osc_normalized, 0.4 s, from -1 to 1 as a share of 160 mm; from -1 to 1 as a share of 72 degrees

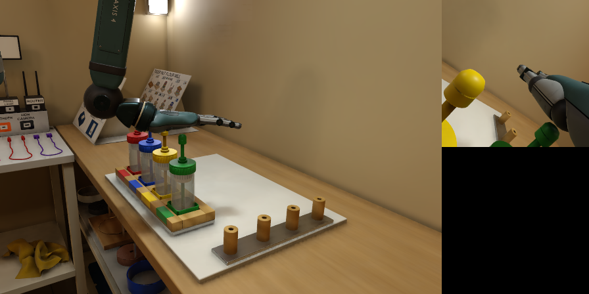R 508 -154 171, 44 -17 -88, 82 -31 48, 29, tips 56 104 74, 27 143 97, 4 154 102. Base. Camera 137 -797 418, 53 80 -30, 84 -55 2

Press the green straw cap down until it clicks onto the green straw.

[0.002, -0.012, -0.117, 0.000, 0.000, 0.000, 0.39, 0.000, 0.000, 0.000, 0.000, 0.000, 0.000, 0.000, 0.000, 0.000, 0.000, 0.000, 0.000]
